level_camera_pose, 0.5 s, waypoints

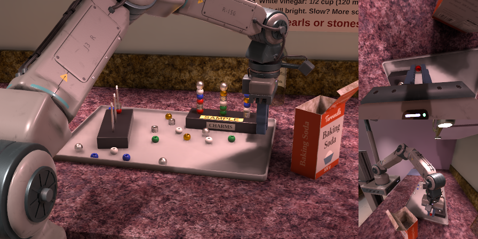R 177 458 1050, 0 100 0, -29 0 -96, 15. Base. Camera 494, 0 39 92, 100 1 0
R544615513500600500471500404015 B500500500

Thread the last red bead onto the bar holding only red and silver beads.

R521601519500600499487499401011
